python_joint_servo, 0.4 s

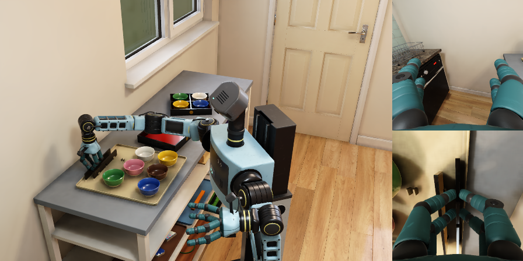R joints 80 48 -64 57 -106 101 -139, 575 -417 860, 0 0 -100, 81 -58 0, 0, tips 19 -8 130, 19 9 131, -19 8 131, -19 -8 130. L joints 3 35 74 143 -85 88 -102, 342 379 1131, 94 -32 -7, -33 -93 -14, 112, tips 19 66 131, 19 -66 131, -19 -66 131, -19 66 131. Torso joints 566. Base. Camera 603 1221 1928, -27 -83 -49, -95 31 0
right.servo_j([1.391, 0.831, -1.117, 0.991, -1.850, 1.765, -2.418])
right.gripper.move(0.000)
right.move_thumb(0.019, -0.008, 0.130)
right.move_index(0.019, 0.009, 0.131)
right.move_middle(-0.019, 0.008, 0.131)
right.move_ring(-0.019, -0.008, 0.130)
left.servo_j([0.058, 0.609, 1.283, 2.490, -1.478, 1.538, -1.774])
left.gripper.move(0.112)
left.move_thumb(0.019, 0.066, 0.131)
left.move_index(0.019, -0.066, 0.131)
left.move_middle(-0.019, -0.066, 0.131)
left.move_ring(-0.019, 0.066, 0.131)
torso.move(0.566)
base.move(0.000, 0.000, 0.000)

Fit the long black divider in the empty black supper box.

right.servo_j([1.464, 0.823, -1.111, 0.975, -1.850, 1.839, -2.425])
right.move_thumb(0.019, 0.003, 0.125)
right.move_index(0.019, -0.010, 0.121)
right.move_middle(-0.019, -0.010, 0.121)
right.move_ring(-0.019, 0.009, 0.121)
left.servo_j([0.058, 0.608, 1.284, 2.490, -1.478, 1.539, -1.774])
